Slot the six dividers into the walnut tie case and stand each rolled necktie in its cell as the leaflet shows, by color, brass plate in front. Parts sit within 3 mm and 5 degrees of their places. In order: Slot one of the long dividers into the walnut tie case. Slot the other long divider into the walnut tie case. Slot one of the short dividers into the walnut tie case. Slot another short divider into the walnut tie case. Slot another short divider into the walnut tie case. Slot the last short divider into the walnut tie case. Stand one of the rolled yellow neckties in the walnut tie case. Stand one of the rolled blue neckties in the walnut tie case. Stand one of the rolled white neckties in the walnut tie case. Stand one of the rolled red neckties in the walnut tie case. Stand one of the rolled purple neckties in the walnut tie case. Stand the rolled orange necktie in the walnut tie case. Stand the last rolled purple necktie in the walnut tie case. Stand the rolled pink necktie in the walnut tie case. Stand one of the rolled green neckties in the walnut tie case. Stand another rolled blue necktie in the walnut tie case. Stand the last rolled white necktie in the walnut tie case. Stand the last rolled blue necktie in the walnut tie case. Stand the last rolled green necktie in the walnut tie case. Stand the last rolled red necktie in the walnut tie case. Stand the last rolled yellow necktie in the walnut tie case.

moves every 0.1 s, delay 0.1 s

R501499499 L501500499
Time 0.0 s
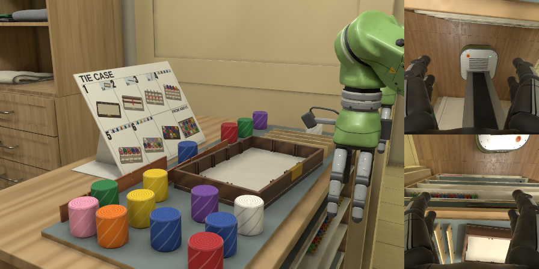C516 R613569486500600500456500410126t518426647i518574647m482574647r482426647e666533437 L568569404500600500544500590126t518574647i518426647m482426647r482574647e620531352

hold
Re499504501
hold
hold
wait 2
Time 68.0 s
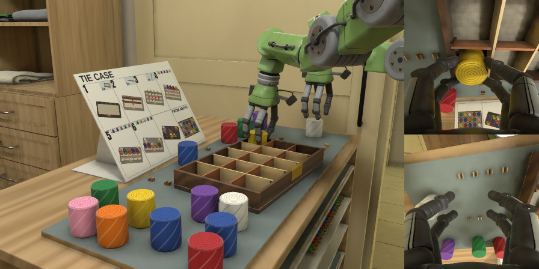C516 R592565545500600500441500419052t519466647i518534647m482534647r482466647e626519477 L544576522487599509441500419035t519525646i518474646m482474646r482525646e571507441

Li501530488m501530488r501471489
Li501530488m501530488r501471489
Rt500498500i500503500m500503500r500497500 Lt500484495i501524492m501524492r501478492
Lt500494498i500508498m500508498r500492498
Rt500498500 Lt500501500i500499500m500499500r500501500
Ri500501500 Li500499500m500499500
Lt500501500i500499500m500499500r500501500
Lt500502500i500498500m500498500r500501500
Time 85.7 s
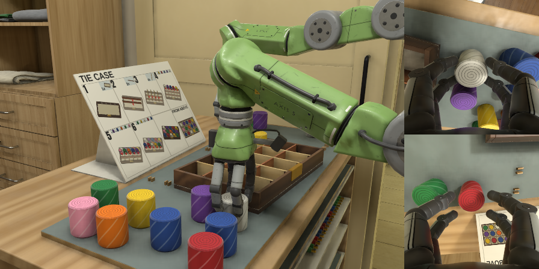C516 R527571558498600501441500419050t519467646i518533646m482533646r482467646e584503504 L520580418500600501464501407041t518528646i518471646m482471646r482528646e581536374

L501494499t500499500i500499500m500499500
L501487499t500490498i500515496m500517496r500483496
L501474499t500479493i500532488m500533488r500467488
L500463499t500470487i500543479m500543479r500457479
L499461502t500474489i500537483m500538483r500462483
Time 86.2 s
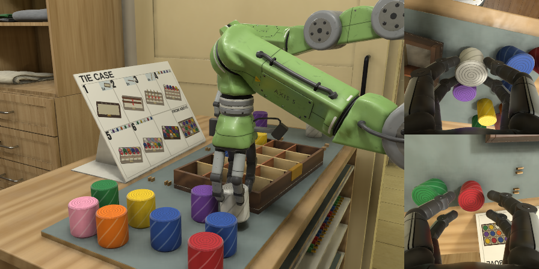C516 R527571558498600501441500419050t519467646i518533646m482533646r482467646e584503504 L520572418500600501464501407035t518525646i518474646m482473646r482526646e580534374

L498467507500501500500t500472487i500540480m500541480r500459479
L494480519500503500500t500475489i500537483m500537483r500462482
R501499499 L490491532499505500500t500481493i500529489m500529489r500470488
L485497544500507500500
L483498551500508500500t499479492i500533486m500534486r500466486
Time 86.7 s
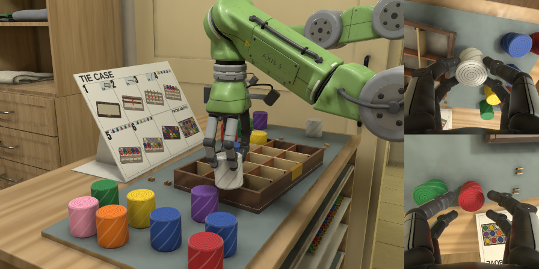C516 R527571558498600501441500419050t519467646i518533646m482533646r482467646e584503504 L517561428500600500459500409034t519524646i518475646m482473646r482526646e574525380

L482499554501509500500t499476490i500537483m500537483r500462483
L483499554501509500500t499473488i500540480m500541480r500459480
L483498552501509501500
L484499548501508501500
L488504538502506501500
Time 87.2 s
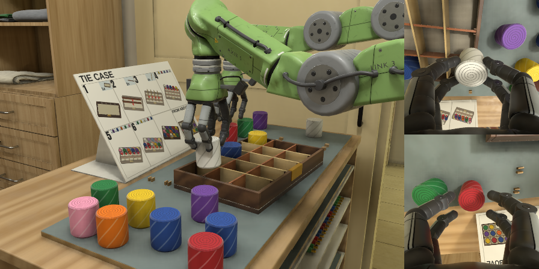C516 R527571558498600501441500419050t519467646i518533646m482533646r482467646e585503504 L507561456501600498446499416033t519524646i518475646m482474646r482526646e558521400

L492510526502504501500
L496510513
L499506504502501501500
L500503499
Lt500479492i500533486m500533486r500466486
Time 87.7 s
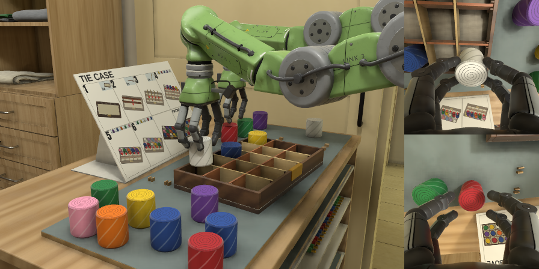C516 R527571558498600501441500419050t519467646i518533646m482533646r482467646e585504504 L504565466500600500441500419033t519524646i518475646m482474646r482526646e553520409

Lt500482493i501529488m501529488r501470488
hold
Rt500497500i500504500m500503500r500497500
R500502499 L500501499
R500505499 L499505499
R500510499 L498514499
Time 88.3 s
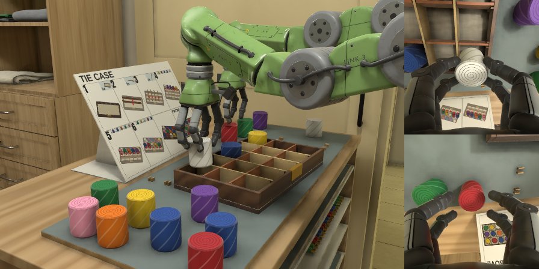C516 R527572558498600501441500419055t519465646i518535646m482535646r482465646e584503504 L503566466500600500441500419034t519524646i518475646m482474646r482526646e553521409

R500514499 L498521499
R500512499 L499522498t499480492i501531487m501532487r501468487
R501506498500500500500 L500519498t499477490i501535484m501535484r501464484
L500513498t499474489i501538481m501539481r501461481
R502500497 L501507498t499480492i501531487m501532487r501468487
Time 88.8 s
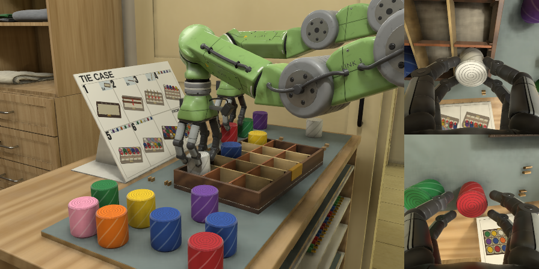C516 R526577559498600501441500419057t519464646i518537646m482536646r482464646e583503505 L502575466500600500441500419034t519524646i518475646m482474646r482526646e553524408

Li501531487m501531487r501468487
R501499498 Lt499477490i501535484m501535484r501464484
Lt500474489i501538482m501539482r501461481
Lt500473488i501540480m501541480r501459479
Rt500502500i500497500m500498500r500502500 Lt500479492i501531487m501532487r501468487
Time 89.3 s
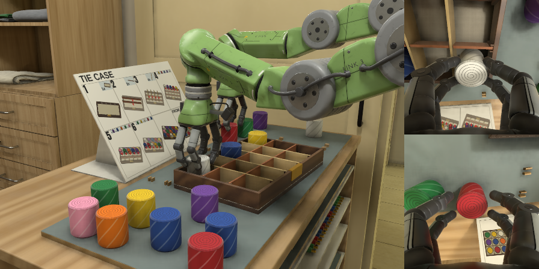C516 R526578559498600501441500419057t519464646i518537646m482536646r482464646e583503505 L502577466500600501441500419033t519524646i518475646m482474646r482526646e553525408

R501499498t500505500i500495500m500495500r500505500 Lt499493498i500511497m500512497r500488497
Lt499501500i500499500m500499500r500500501
R501500498t500504500i500495500m500495500r500505500 Lt499501500i500499500m500499500r500501500
Rt500504500i500495500m500496500r500504500 Lt500502500i500499500m500499500r500501500
R501501498t500504500i500495500m500496500r500504500 Lt500502500i500499500m500499500r500502500
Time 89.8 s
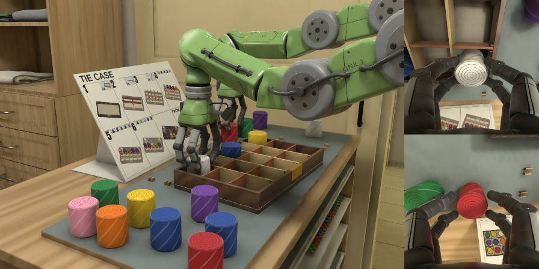C516 R526578559498600501441500419047t519469646i518532646m482531646r482469646e583503505 L502577466500600501441500419038t518526646i518472646m482471646r482528646e553525408

Rt500504500i500495500m500496500r500504500 Lt500504500i500496500m500496500r500504500
Rt500504500i500495500m500496500r500504500 Lt500505500i500495500r500505500
R501498498t499500500i500499500m500499500r500501500 L501498499r500503500
R501493498t500511497i500483495m500483495r500517495 L501492499i500498500
R502486498t500522492i500468487m500468487r500532487 L501485498
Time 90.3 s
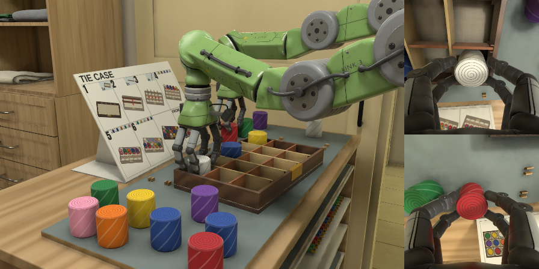C516 R526578559498600501441500419039t519473646i518528647m482528647r482472647e583503505 L502577466500600500441500419048t518532646i518468646m482468646r482532646e553525408

R502472498t500530487i500458479m500458479r500542479 L501478495t500500501
R502461497m500460480 L501474490
R501456496 L503480477
R502460493i500461480 L504490463
R504471484 L506498450
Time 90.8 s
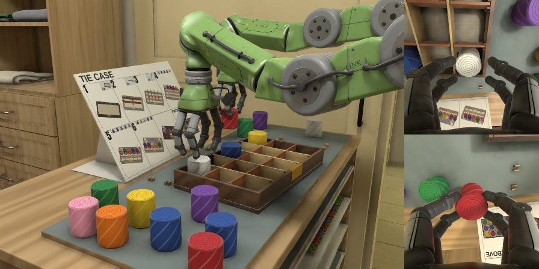C516 R526564559498600501441500419033t519476645i518525646m482526645r482474646e584501504 L503567462500600501441500419049t518532647i518467646m482467646r482532646e554523406

R505484472 L506500444
R507494458 L506501442
R508498448 L506501446
R509500442 L505507456
R509500441 L504512468
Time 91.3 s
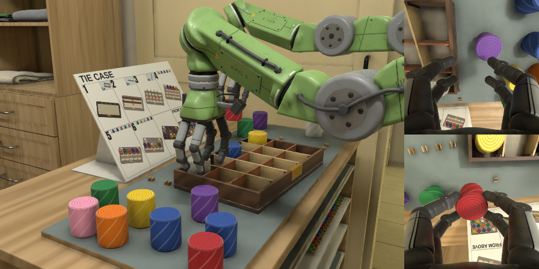C516 R529556543497600502441500419033t519476645i518525646m482526645r482474646e590508493 L506567436500600501441501419049t518532647i518467646m482467646r482532646e564528388

R509500442 L502511483
R509501444 L501507493
R508503451e515507474 L500503499
R506507461e512506480
R504514475
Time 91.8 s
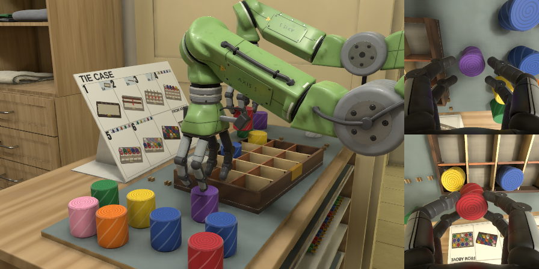C516 R533557515497600502441500419033t519476645i518525646m482526645r482474646e599516476 L507571427500600501441501419049t518532647i518467646m482467646r482532646e567531384

R503520487 L501500499
R501515495
R501507499
R501501500
hold
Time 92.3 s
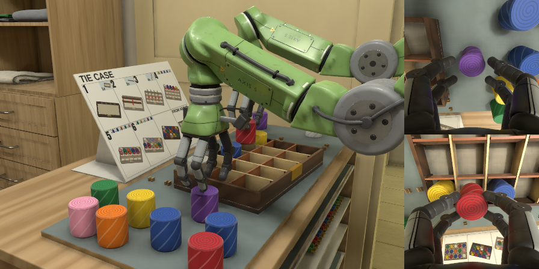C516 R534564508498600501441500419033t519476645i518525646m482526645r482474646e602520472 L507571427500600500441500419049t518532647i518467646m482467646r482532646e567531384

hold
R501503499 L501503499t500504500i500496501m500496501r500504501
R500508500 L500508500
R500516500 L500513500m500497500r500503500
R500521501 L500515500i500499500
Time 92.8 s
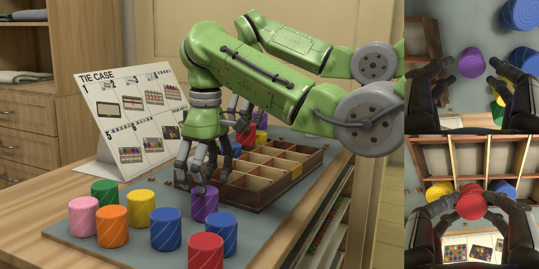C516 R534566508498600501441500419033t519476645i518525646m482526645r482474646e602521472 L507574427500600500441500419056t518536647i518464647m482464647r482535647e567531384

R501522500 L500511500
R501519499 L501505499r500501500
R502513499
R501506499
hold
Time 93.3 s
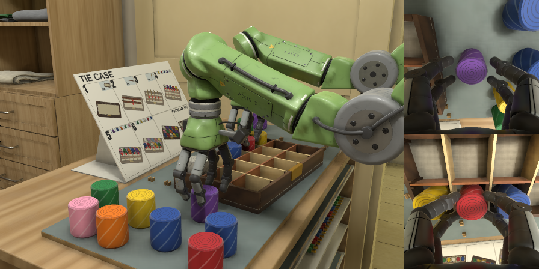C516 R534576508498600501441500419033t519476645i518525646m482526645r482474646e603526472 L506578427500600500441500419057t518536647i518464647m482464646r482536647e568534383

R501500499
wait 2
Rt500521492i500469487m500469487r500532487 L500500500t500497500i500503500m500503500r500497500
Rt500507498i500489497m500489497r500512497 Lt500495500i500505500m500505500r500495500
Rt500499500i500500501m500501500r500500501 L501501499t500495500i500505500r500495500
Rt500499500i500501500m500501500r500499500 Lt500495500i500505500m500505500r500495500
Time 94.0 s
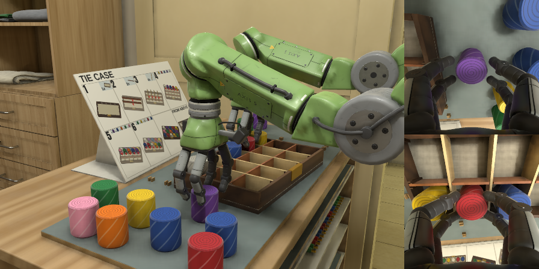C516 R534576508498600501441500419034t519475646i518525646m482526646r482473646e603526472 L506578427500600500441500419052t518534647i518466647m482466646r482534647e567534383

Rt500499500i500501500m500501500r500499500 L501501499t500495500i500505500m500505500r500495500
Rt500498500i500501500m500501500r500499500 Lt500495500i500506500m500505500r500495500
Rt500496500i500503500m500503500r500497500 L501500500t500495500i500506500m500505500r500495500
R501499500m500503500 L501499500t500499500i500506500m500499500r500494500
R501493500 L501494499t500494498i500509498m500508498r500491498
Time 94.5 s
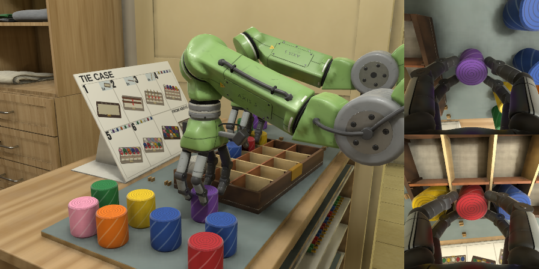C516 R534576508498600501441500419041t519471646i518528646m482529646r482470646e603526472 L506578427500600500441500419038t518527647i518473647m482471647r482528647e567534383

R501485500i500502500 L501487499t500482494i500525491m500526492r500475491
R505474501t499499500i500502500r500499500 L501473500t500472488i500539481m500540482r500461481
R512468503500499500500t499498501i500502500m500501501 L501462500t500470486i500542477m500543478r500458477
R525472508500498500500 L501457501i500541478m500541479r500458478
R538482513499497499500 L502461503t499472487r500459479
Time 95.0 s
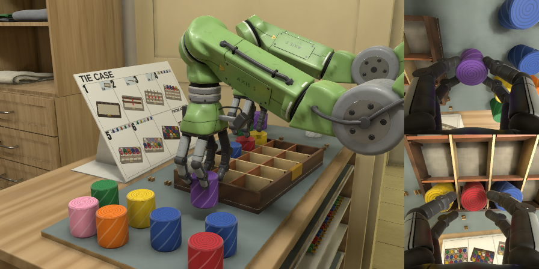C516 R536567509498600501442500419047t519469646i518532646m482532646r482468646e604523472 L506569427500600501441500419032t519524646i518476646m482474646r482525646e567529384

R548491518499496499500 L504472513
R552497520499495499500 L505485526
R551501520500495498500 L506494540
R546501518500496498500 L508498550
R533501512500497498500 L509499555
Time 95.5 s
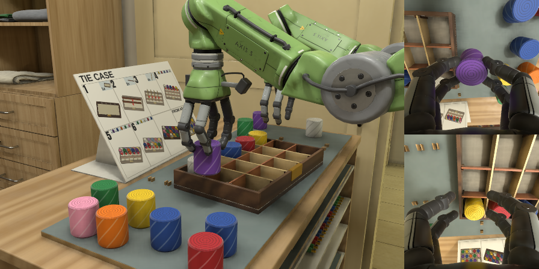C516 R559562518498600500448499415049t518467647i518532646m482532647r482468646e617521471 L508557437500600500441500419032t519523645i518476646m482474646r482525646e563521390

R521500507500498499500 L509499556
R510500502 L509499556
R504499500 L510499555
L509500549
L508503541
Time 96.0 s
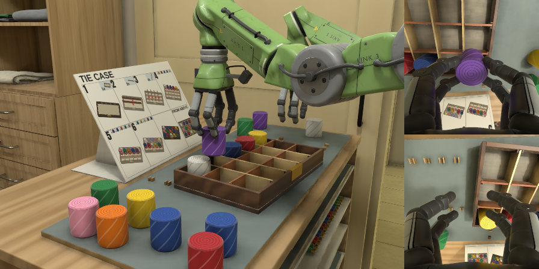C516 R569562522499600500450500413049t518467647i518532646m482532647r482468646e622521469 L512557467501600499441500419032t519523645i518476646m482474646r482525646e557519409

L505511527
L503517514
L501515504
L501509499
hold
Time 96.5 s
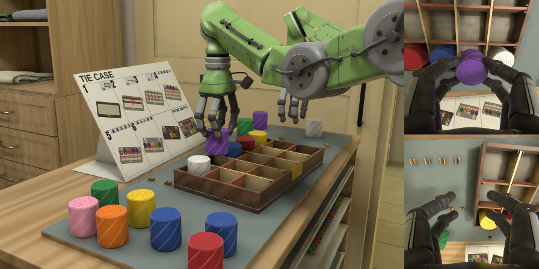C516 R569562522499600500450500413049t518467647i518532646m482532647r482468646e622521469 L514563480501600499441500419032t519523645i518476646m482474646r482525646e555519418

L501501498
hold
hold
L499503499e498505503
L499507499e498506502
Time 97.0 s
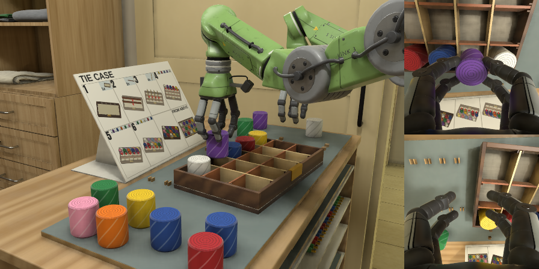C516 R569562522499600500450500413049t518467647i518532646m482532647r482468646e622521469 L514564480500600500441500419032t519523645i518476646m482474646r482525646e556520417

L499515499
L499520499
L500523498
L500518498
L500511498
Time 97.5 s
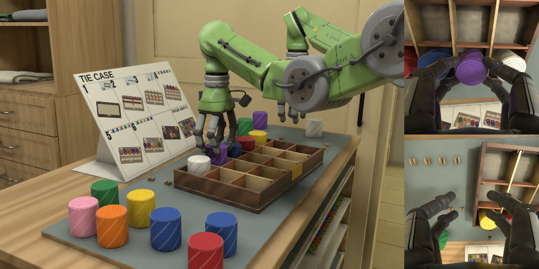C516 R569562522499600500450500413049t518467647i518532646m482532647r482468646e622521469 L513573480500600500441500419032t519523645i518476646m482474646r482525646e556524417

L500505498
L501501499
Lt499473488i501541478m501541479r501459479
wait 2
Rt500499500i500502500m500502500r500498500 L500500498t499486495i501523491m501523492r501477492
Lt500499500i500501500m500501500r500499500
R501499499 Lt500501500i500499500m500499500r500501500
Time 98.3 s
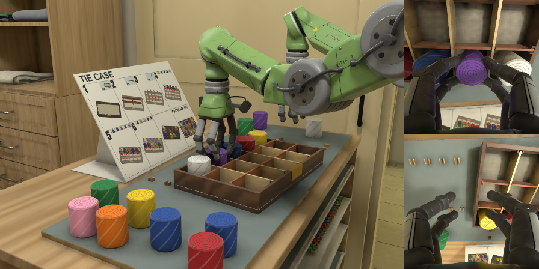C516 R569562522499600500450500413049t518467647i518533646m482533647r482468646e622521469 L513576480500600500441500419032t519524645i518475646m482474646r482525646e556525417

Rt500499500 Lt500501500i500499500m500499500r500501500
Lt500501500i500499500m500499500r500501500
R500499499 Lt500502500i500498500m500498500r500502500
Lt499506500i500494500m500495500r500505500
Lt499507500i500493500m500495500r500505500
Lt499505500i500496500m500497500r500503500
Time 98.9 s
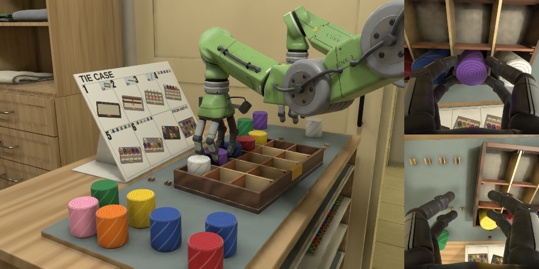C516 R569562522500600500450500413052t518466647i518534646m482534647r482466646e622521470 L513576480500600500441500419045t519530646i518470647m482468646r482531646e556525417

Lt500501500m500500501
hold
Lm500501500
hold
Lt500500501
hold
R501499499
L501495499
L501489499
L500480496
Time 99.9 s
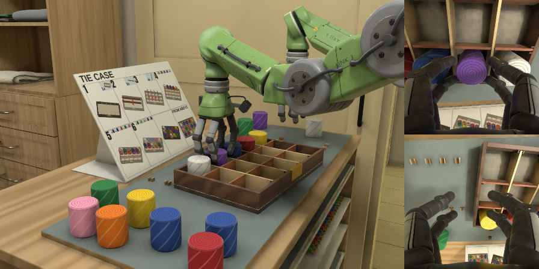C516 R569562522499600500450500413052t518466647i518534646m482534647r482466646e622521470 L513575480500600500441500419050t519533647i518467647m482468646r482533646e556525417

L499470491
L496470480
L493478466499499500500
R500499498 L490489453499498500500
L489495446499498499500
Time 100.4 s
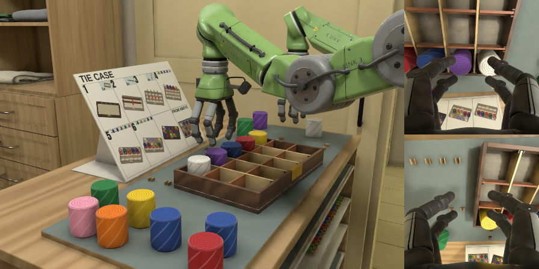C516 R569562522499600500450500413052t518466647i518534646m482534647r482466646e622521470 L511563471499600501442500419050t519533647i518467647m482468646r482533646e556523413

L488499442499498499500
L488500442499498500500
L488500442499497500500
L488500442
L488501442499498499500
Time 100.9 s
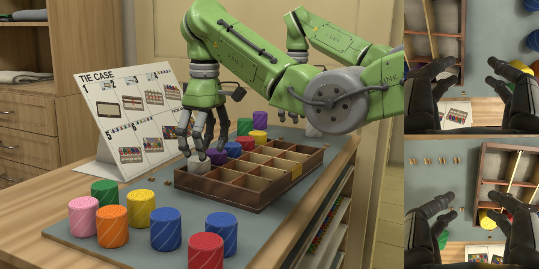C516 R569562522499600500450500413052t518466647i518534646m482534647r482466646e622521470 L505562441499600501445500416050t519533647i518467647m482468646r482533646e559527395

L488501442499498499500
L488500442499498500500
L488500442499498500500
L488500442499498500500
L488501444499498500500
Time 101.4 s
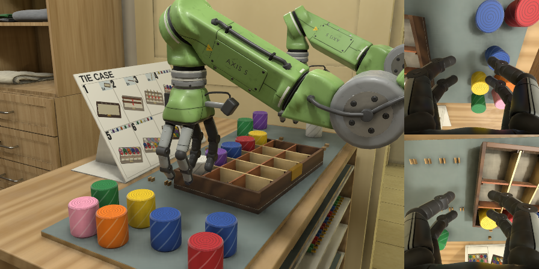C516 R569562522499600500450500413052t518466647i518534646m482534647r482466646e622521470 L499562412500600501448501415050t519533647i518467647m482468646r482533646e564527381

L490500452499498500500
L493500464
L496500477
L499500490
L501500497
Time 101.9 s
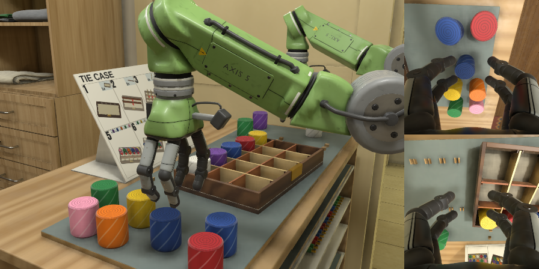C516 R569562522500600500450500413052t518466647i518534646m482534647r482466646e622521470 L495562393500600501450501413050t519533647i518467647m482468646r482533646e565527374

L501500499
hold
hold
B501496500
B502486500
B503471499
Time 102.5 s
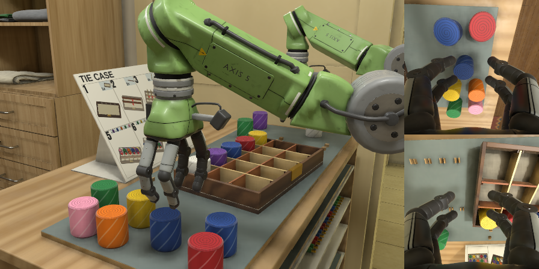C516 R569562522500600500450500413052t518466647i518534646m482534647r482466646e622521470 L495563393500600500450500413050t519533647i518467647m482468646r482533646e565526375

R503501504499500500500 B504458498
R505502507 B505451498
B506450499
B505456499
L499500496500499500500 B504468499
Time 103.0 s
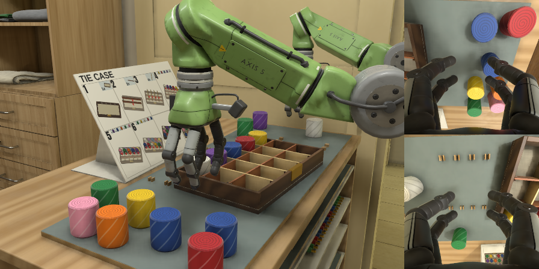C516 R578563543500600500450499414052t518466647i518534646m482534647r482466646e630521489 L504562414500600500450500414050t519533647i518467647m482468646r482533646e573526394

B502484499
L497502490
hold
hold
hold
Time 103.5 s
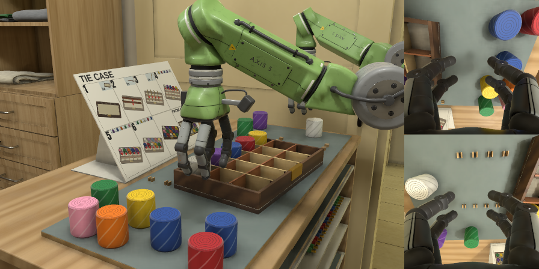C516 R581562549500600500450500414052t518466647i518534646m482534647r482466646e634521497 L506563420500600500450500413050t519533647i518467647m482468646r482533646e576527402

hold
hold
hold
hold
hold
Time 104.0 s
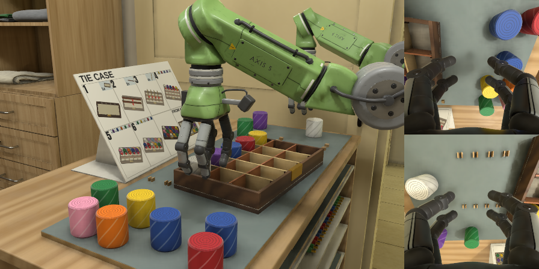C516 R582563550500600500449500414052t518466647i518534646m482534647r482466646e634521497 L507562422500600500450500413050t519533647i518467647m482468646r482533646e577527402

hold
R499500502t500497500i500503500m500502500r500497500 L498500498t500504500i500497500m500496500r500504500
R498501509 L493501497
R492502521500501500500t500498500m500502500 L481503493i500497500e484495501
R486504532500502500500 L468505487500499500500e476490500
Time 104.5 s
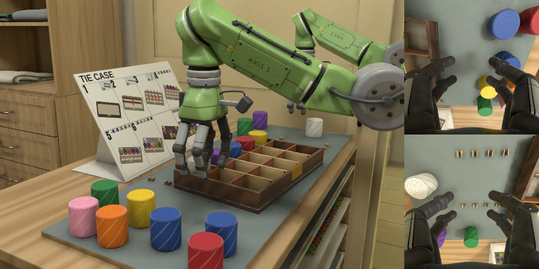C516 R581562551500600500450500414056t518464647i518536646m482535647r482464646e633521498 L505563420500600500450500413054t519535647i518465647m482465646r482535646e575527402

R481505543501503501500 L456507483
R478506548501503501500 L450508480
R477505551501503501500 L448508478500499501500
R477506551502503501500 L449508478
R478505552502503502500 L455507480
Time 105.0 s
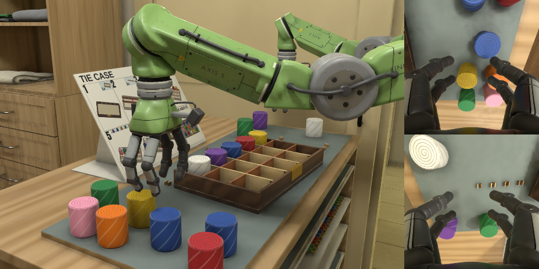C516 R570566573500600499446499416057t518464647i518537646m482536647r482464646e620518516 L483567412502600500451501413056t519536647i518464647m482464646r482536646e557522401

R479505551502503502500 L463506483501499502500
R480504548 L476506489
R483505542502502502500 L487505494
R488505529502502502500 L496503497
R494506516
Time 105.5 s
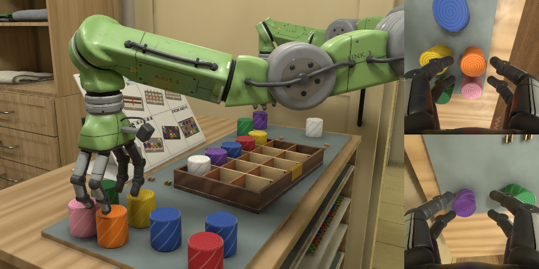C516 R559569598500600500442500418057t518464647i518537646m482536647r482464646e607506537 L466571405501600501452501412056t519536647i518464647m482464646r482536646e542518399

hold
R501500501
R501499499
hold
hold
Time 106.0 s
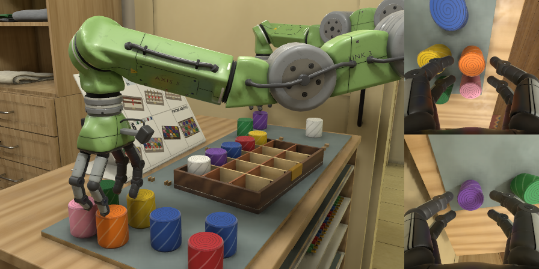C516 R557571602498600501441500419057t518464647i518537646m482536647r482464646e605503540 L466571404500600501452501412057t519536647i518464647m482464646r482536646e543518399

hold
hold
R502499499 L502499500
hold
hold
